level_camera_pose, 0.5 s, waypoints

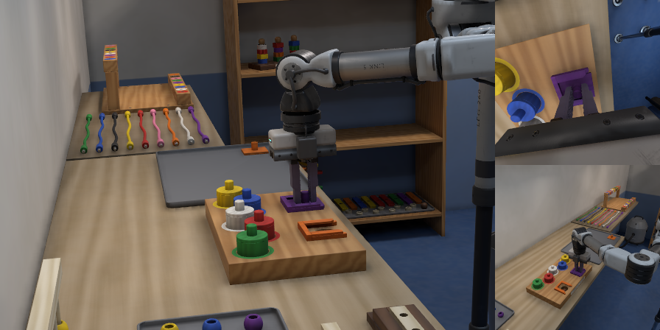R 81 428 1408, 1 100 -1, 99 -1 16, 17. Base. Camera 481, -1 25 97, 100 5 0
R520607602501600499599499516017 B500500500

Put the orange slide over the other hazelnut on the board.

R520603602501600499599499516031
